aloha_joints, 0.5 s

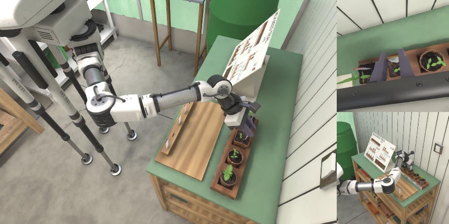R joints 55 96 -88 88 67 -63 -131, 937 -126 137, 65 -9 -76, -15 -99 -2, 22. Torso joints 648. Base. Camera 798 -558 802, -21 53 -82, 95 31 -5
[0.965, 1.676, -1.530, 1.540, 1.176, -1.094, -2.292, 0.20, 0.648, 0.000, 0.000, 0.000]

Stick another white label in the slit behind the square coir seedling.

[0.967, 1.658, -1.543, 1.549, 1.152, -1.083, -2.281, 0.17, 0.648, 0.000, 0.000, 0.000]
